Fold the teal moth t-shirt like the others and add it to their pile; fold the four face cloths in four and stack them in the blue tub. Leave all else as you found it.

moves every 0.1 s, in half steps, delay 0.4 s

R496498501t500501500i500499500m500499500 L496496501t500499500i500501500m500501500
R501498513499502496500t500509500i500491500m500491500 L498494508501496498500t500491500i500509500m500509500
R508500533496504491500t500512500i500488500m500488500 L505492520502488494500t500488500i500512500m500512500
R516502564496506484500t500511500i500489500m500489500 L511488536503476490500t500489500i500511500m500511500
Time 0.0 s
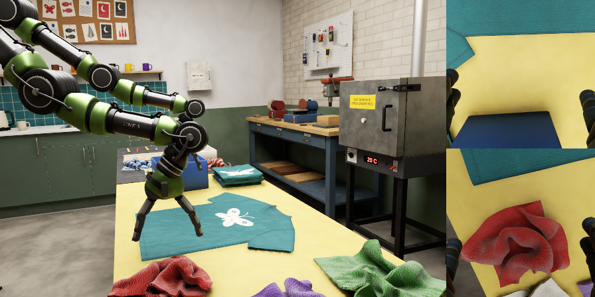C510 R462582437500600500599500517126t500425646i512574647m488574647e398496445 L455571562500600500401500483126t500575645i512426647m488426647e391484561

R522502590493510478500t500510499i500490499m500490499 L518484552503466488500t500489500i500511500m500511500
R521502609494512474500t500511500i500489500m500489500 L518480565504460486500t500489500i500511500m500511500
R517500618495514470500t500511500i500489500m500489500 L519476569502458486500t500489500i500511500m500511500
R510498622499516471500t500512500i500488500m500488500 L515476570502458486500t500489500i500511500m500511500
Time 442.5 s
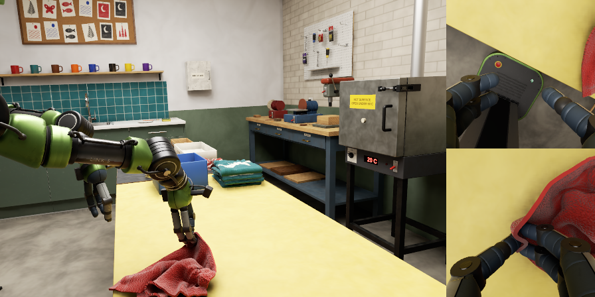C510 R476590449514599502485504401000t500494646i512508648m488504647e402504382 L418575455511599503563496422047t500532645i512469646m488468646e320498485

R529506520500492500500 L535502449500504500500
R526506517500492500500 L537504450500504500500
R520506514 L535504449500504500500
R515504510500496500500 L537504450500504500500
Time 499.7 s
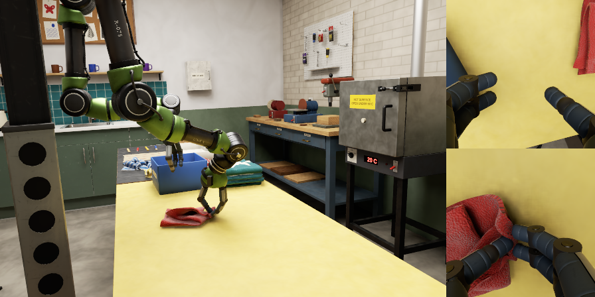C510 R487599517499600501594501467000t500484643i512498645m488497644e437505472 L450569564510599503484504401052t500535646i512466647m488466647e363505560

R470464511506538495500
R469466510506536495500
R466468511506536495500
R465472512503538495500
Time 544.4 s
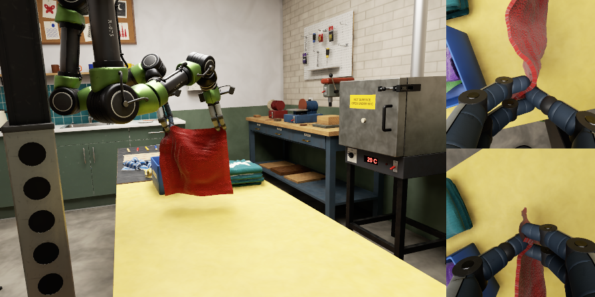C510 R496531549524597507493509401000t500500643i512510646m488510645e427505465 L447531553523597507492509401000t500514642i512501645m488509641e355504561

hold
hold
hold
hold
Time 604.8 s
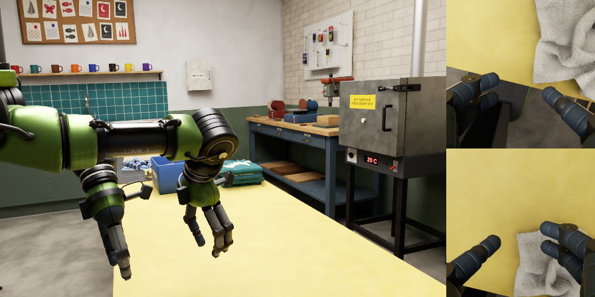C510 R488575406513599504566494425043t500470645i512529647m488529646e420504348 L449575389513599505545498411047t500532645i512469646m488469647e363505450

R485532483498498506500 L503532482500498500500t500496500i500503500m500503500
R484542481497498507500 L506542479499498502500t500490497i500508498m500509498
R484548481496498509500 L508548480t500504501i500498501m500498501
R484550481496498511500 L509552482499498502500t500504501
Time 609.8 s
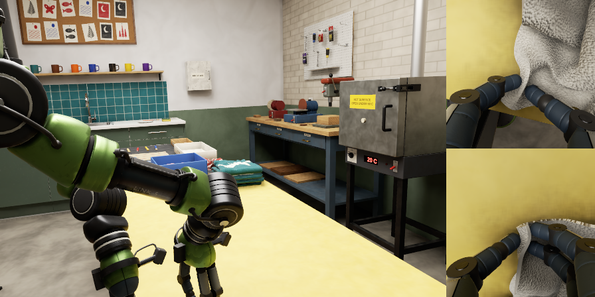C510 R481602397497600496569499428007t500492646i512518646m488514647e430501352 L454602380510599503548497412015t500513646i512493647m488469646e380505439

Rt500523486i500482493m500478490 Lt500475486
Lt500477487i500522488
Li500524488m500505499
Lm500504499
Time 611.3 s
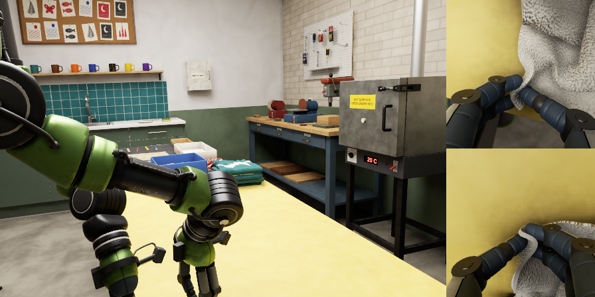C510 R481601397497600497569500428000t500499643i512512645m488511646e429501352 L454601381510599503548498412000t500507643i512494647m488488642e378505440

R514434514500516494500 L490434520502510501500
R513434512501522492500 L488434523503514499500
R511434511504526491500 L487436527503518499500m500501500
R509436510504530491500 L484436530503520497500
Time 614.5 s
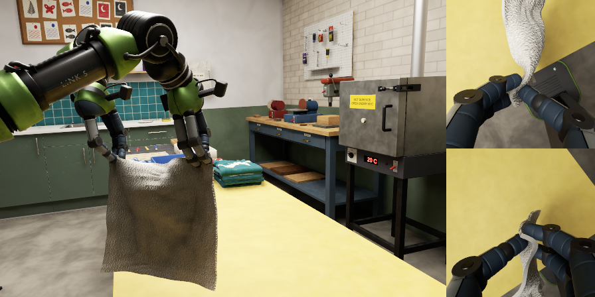C510 R488530404524597502470509405000t500499643i512512645m488511646e403505338 L440530419524597501470509405001t500506645i512493649m488484644e352503448

R497498497
L497500497
hold
hold
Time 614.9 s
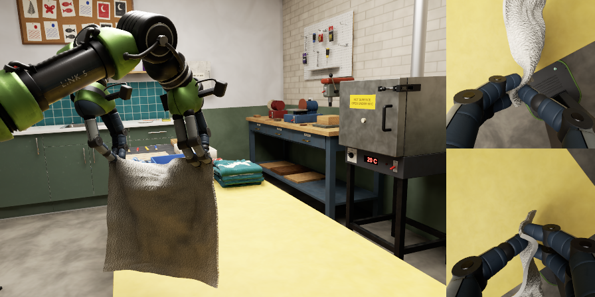C510 R488530404524597502471509405000t500499643i512512645m488511646e403505338 L440530419524597501471509405001t500506645i512492649m488484644e352503448

hold
L498498499
hold
hold
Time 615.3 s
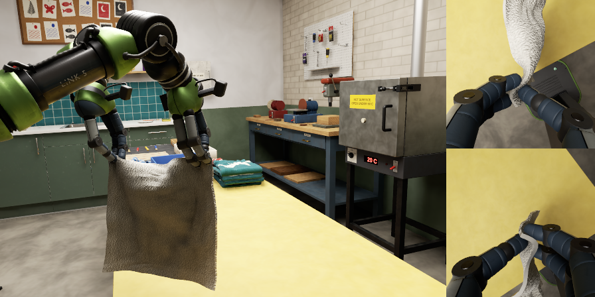C510 R488530404524597502471509405000t500499643i512512645m488511646e403505338 L440530419524597502471509405001t500506645i512492649m488484644e352503448

hold
hold
hold
hold
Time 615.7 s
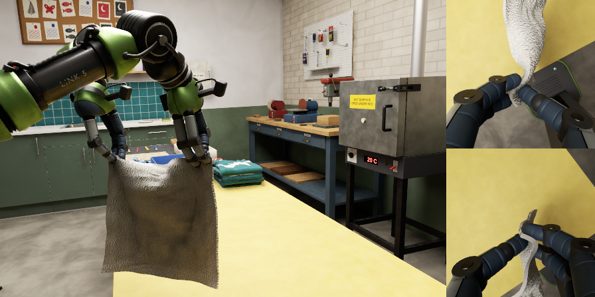C510 R488530404524597502471509405000t500499643i512512645m488511646e403505338 L440530419524597502471509405001t500506645i512492649m488484644e352503448

hold
hold
hold
B503505502
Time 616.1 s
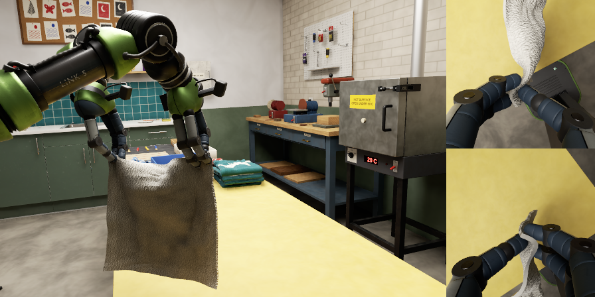C510 R488530404524597502471509405000t500499643i512512645m488511646e403505338 L440530419524597502471509405001t500506645i512492649m488484644e352503448

B507513504
B512522506
B517529509
B521536511
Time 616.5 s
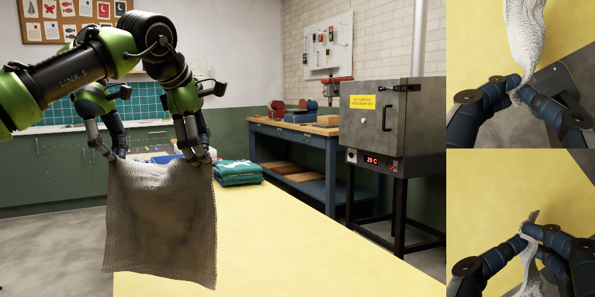C510 R488530404524597502471509405000t500499643i512512645m488511646e403505338 L440530419524597502471509405001t500506645i512492649m488484644e352503448

B524542513
B527548515
B530552517
B532556517
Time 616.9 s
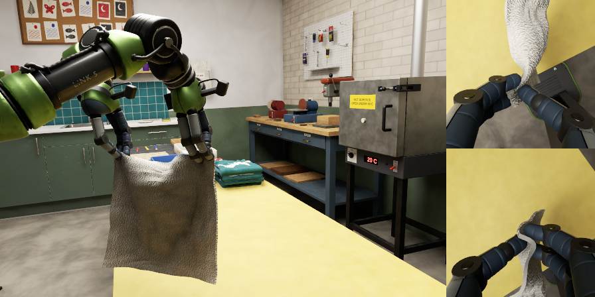C510 R489530414524597502472509404000t500499643i512512645m488511646e406505347 L441530428524597502472509404001t500506645i512492649m488484644e352503456

B533559518
B534561519
B535562520
B536563520
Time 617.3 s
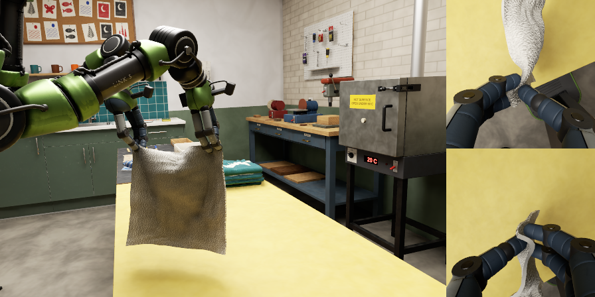C510 R493530446524597503477509403000t500499643i512512645m488511646e414505379 L445530458524597503477509403000t500506645i512492649m488484644e355503485

B535562519
B533559518
B531556517
B530552516
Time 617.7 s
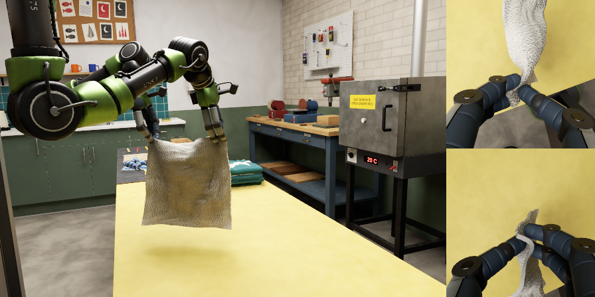C510 R496530478524597504482509402000t500499643i512512645m488511646e419505403 L447530488523597504482509402000t500506645i512492649m488484644e355503506

B527547515
B523541513
B520535511
B516528509
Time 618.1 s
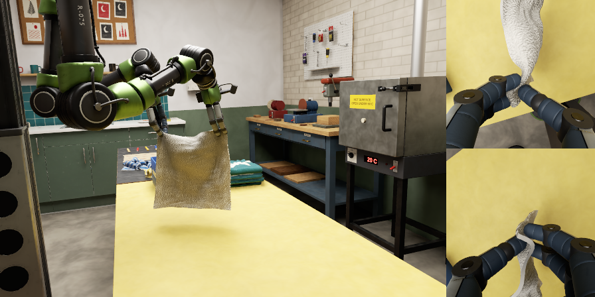C510 R496530514524597505487509401000t500499643i512512645m488511646e424505434 L447530521523597505487508401000t500506645i512493649m488484644e354503534

B512521507
B507513504
hold
hold
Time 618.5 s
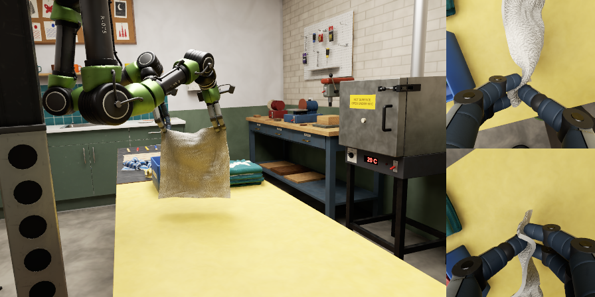C510 R495530542524597506491509401000t500499643i512512645m488511646e427505460 L446530546523597506491508401000t500506645i512493649m488484644e353503556

hold
B500500500
hold
hold
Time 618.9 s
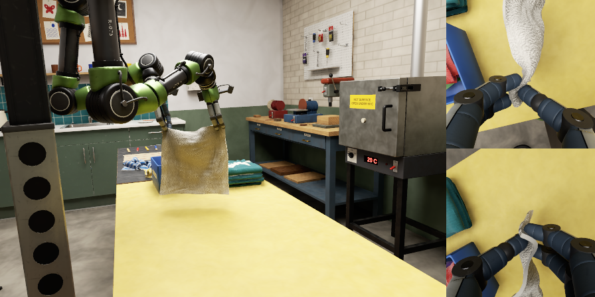C510 R495530548523597507493509401000t500499643i512512645m488511646e427505464 L445530552523597506492508401000t500506645i512493649m488484644e352503560

hold
hold
hold
hold
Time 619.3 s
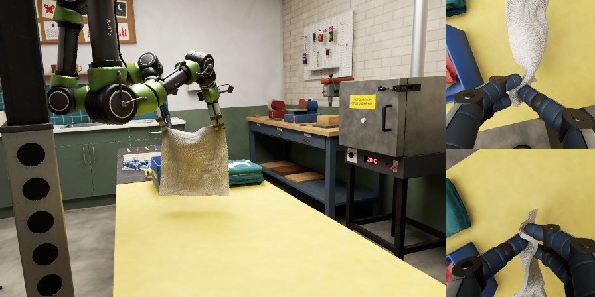C510 R495530547523597507492509401000t500499643i512512645m488511646e427505464 L445530551523597507492509401000t500506645i512493649m488484644e352503560

hold
hold
hold
hold
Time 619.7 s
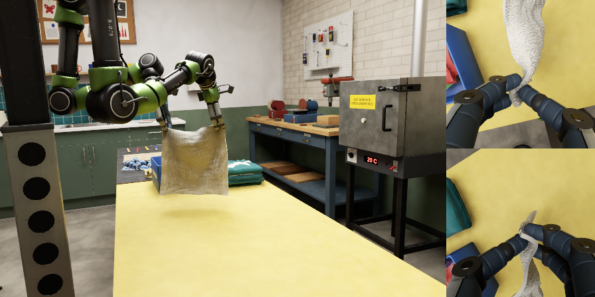C510 R495530548523597507492509401000t500499643i512512645m488511646e427505464 L445530552523597507492509401000t500506645i512493649m488484644e352503560

hold
hold
hold
hold
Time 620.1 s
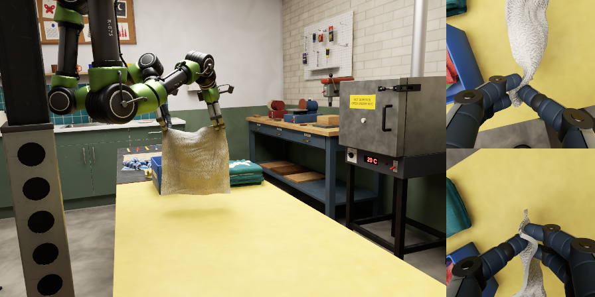C510 R495530547523597507492509401000t500499643i512512645m488511646e427505464 L445530552523597507492509401000t500506645i512493649m488484644e352503560

hold
hold
hold
hold
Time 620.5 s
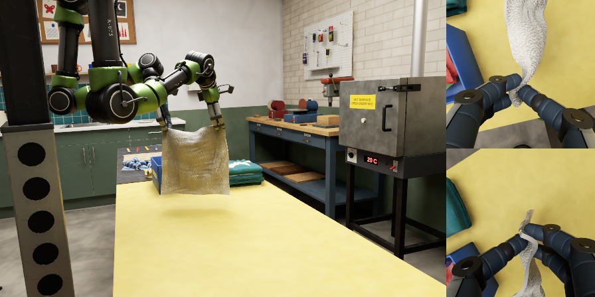C510 R495530547523597507492509401000t500499643i512512645m488511646e427505464 L445530552523597507492509401000t500506645i512493649m488484644e352503560

hold
hold
hold
hold
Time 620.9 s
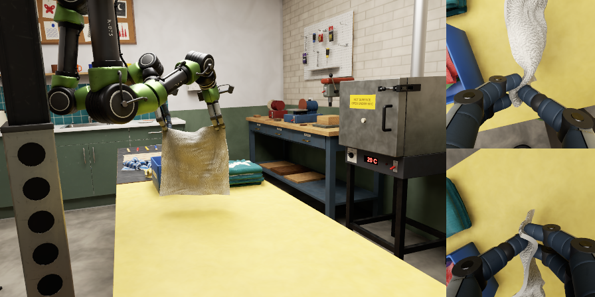C510 R495530547523597507492509401000t500499643i512512645m488511646e427505464 L445530552523597507492509401000t500506645i512493649m488484644e352503560

hold
hold
hold
hold
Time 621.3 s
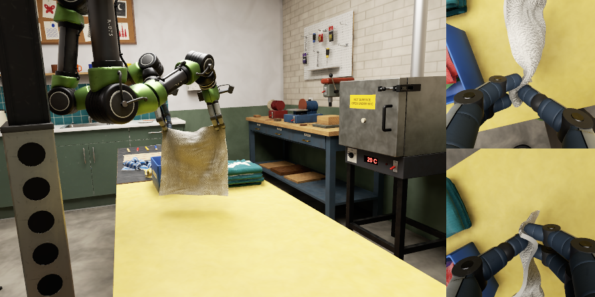C510 R495530547523597507492509401000t500499643i512512645m488511646e427505464 L445530552523597507492509401000t500506645i512493649m488484644e352503560

hold
hold
hold
hold
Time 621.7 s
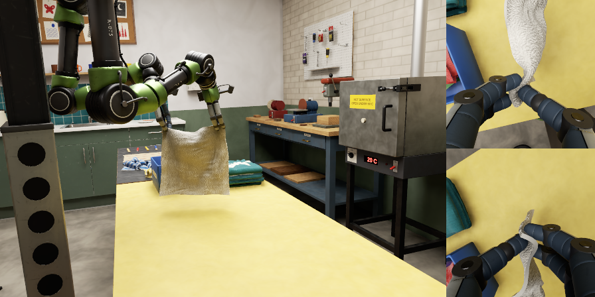C510 R495530547523597507492509401000t500499643i512512645m488511646e427505464 L445530552523597507492509401000t500506645i512493649m488484644e352503560

hold
hold
hold
hold
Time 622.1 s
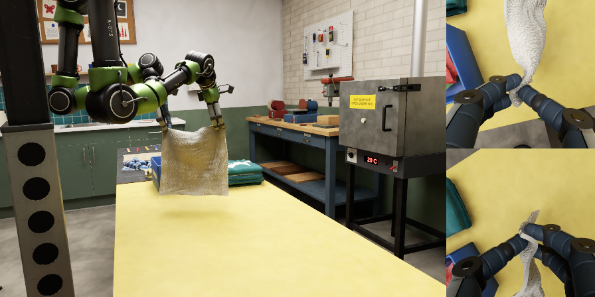C510 R495530547523597507492509401000t500499643i512512645m488511646e427505464 L445530552523597507492509401000t500506645i512493649m488484644e352503560

R504512501 L497512501
R511526498 L497526501
R515544489501500503500 L496544492
R516552477 L496552478501500503500
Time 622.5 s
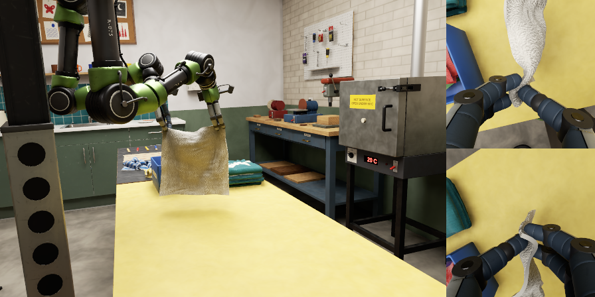C510 R495530547523597507492509401000t500499643i512512645m488511646e427505464 L445530552523597507492509401000t500506645i512493649m488484644e352503560

R510556458498500506500 L493556461499500504500
R503552446498500506500 L490552447500500507500
R498548436500500507500 L489548439500500507500
R495546433501500506500 L489546434500500507500
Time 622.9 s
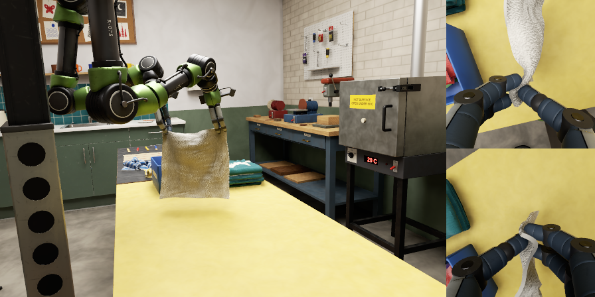C510 R497534547523597507492509401000t500499643i512512645m488511646e427505464 L445534552523597507493509401000t500506645i512493649m488484644e351503560

R495546433503500507500 L491544433501500506500
R493546432 L492544431501500506500t500486492i500519491m500503499
R493544432504498505500 L492544431502498504500t500487494i500518492m500502500
R493544432 L493544432502498504500t500484492i500520491m500503499
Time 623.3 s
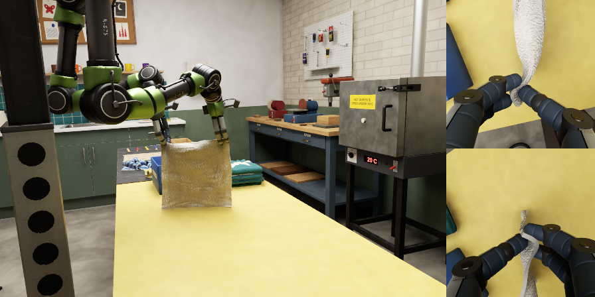C510 R498544538519598507492508401000t500499643i512512645m488511646e421505460 L444544543519598507492509401000t500506645i512493649m488484644e350502564

R492544434504498505500 L493544432502498504500t500482490i500522489m500504498
R492546434502500504500 L494546435502500504500t500480489i500524488m500506498
R494548435502500504500 L493548437502500504500t500481489m500505498
R493550437502500504500 L493550437502500504500t500480489
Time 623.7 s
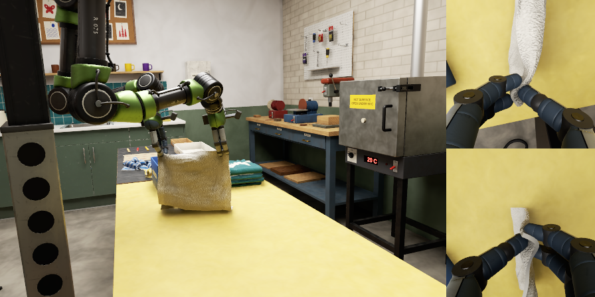C510 R497551528516598508492509401000t500499643i512512645m488511646e416504457 L443551533516598508492510401000t500506645i512493649m488486644e352503567

R494550438502500504500 L493550437502500504500t500478487i500526487m500506498
R494550438502500504500 L493550437502500504500t500476485i500528485m500508497
R494550438502500504500 L494550438502500504500t500476485
R493552439502500504500 L493552439502500504500
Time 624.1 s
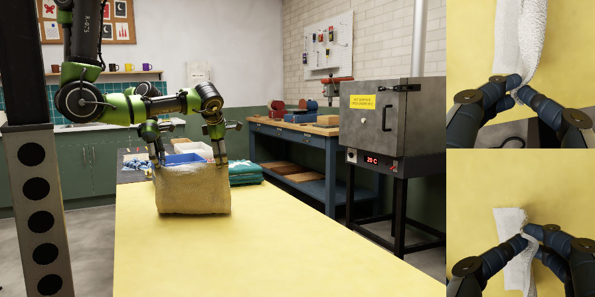C510 R496560515513599510493511401000t500499643i512512645m488511646e408503457 L442560520513599511493512401000t500505645i512493649m488488643e359504568

R493552439502500504500 L493552439
R493552439 L493552439501500503500
R493552439 L492552441
R494554442499500502500 L494552442499500502500
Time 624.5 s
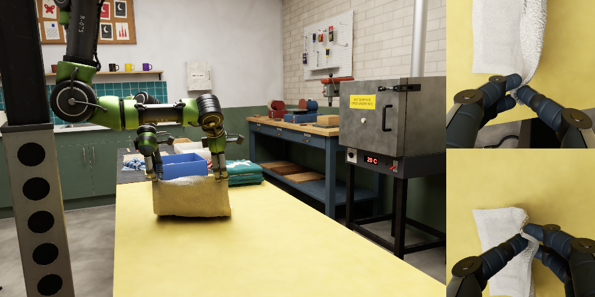C510 R495569505510599512492513401000t500499643i512512645m488511646e405502460 L441569510511599513492513401000t500504645i512493649m488489643e365505567

R493550447 L493550447
R494544452 L494544452
R495534462499500502500 L496534463499500502500
R497524473 L497526473
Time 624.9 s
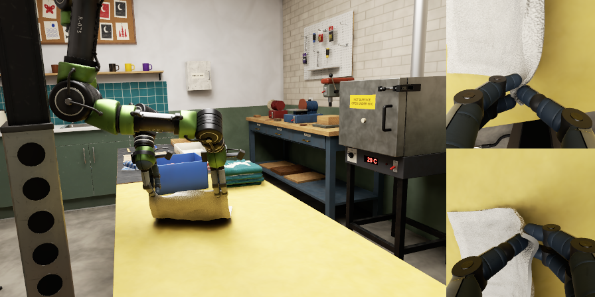C510 R494578495509599513492514401000t500499643i512512645m488511646e405502464 L440578499509599514492514401000t500504645i512493649m488489643e372505563

R497514486 L497514483t500481489i500524488m500503499
R497506493 Lt500487494i500519492m500498501
Lt500489495i500517493m500496502
Lm500497501
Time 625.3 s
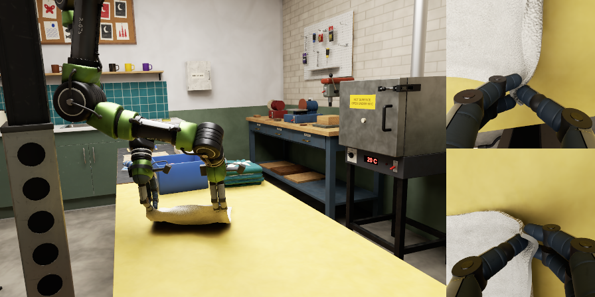C510 R494585487508599513492514401000t500499643i512512645m488511646e407503467 L439585492508599514492514401000t500504645i512493649m488489643e375505559

hold
hold
hold
hold
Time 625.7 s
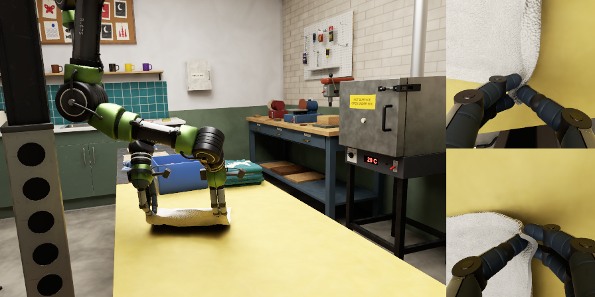C510 R493587485508599513492513401000t500499643i512512645m488511646e408503467 L439587490508599513492514401000t500505645i512492649m488486644e377505558

R499498504 L499500504
hold
hold
L498498503
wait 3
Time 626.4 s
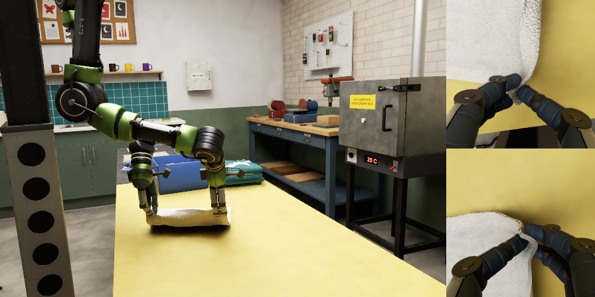C510 R494587486508599513492513401000t500499643i512512645m488511646e407503467 L439587491508599513492514401000t500505645i512492649m488485644e377505558

R499496509 L500498507497500501500
R499494519497498501500 L499494516
R499490533494498501500 L499490529494498501500
R502486543493498500500 L500488539493498500500
R500484549493498500500 L501488544493498500500
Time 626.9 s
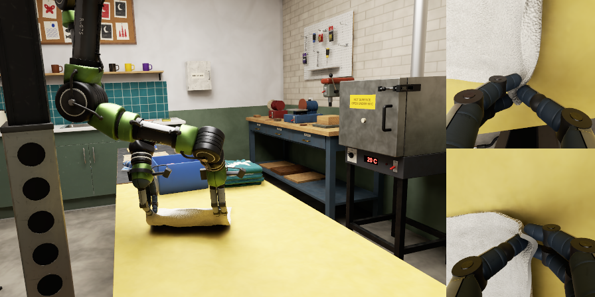C510 R494587486508599513492513401000t500499643i512512645m488511646e408503467 L439587491508599513492514401000t500505645i512492649m488485644e376505558

R502482550493498500500 L500488546493498500500
R502482550493500500500 L501486544493498500500
R502484550493500500500 L501488544493498500500
R501486552493500500500 L501490544493500500500
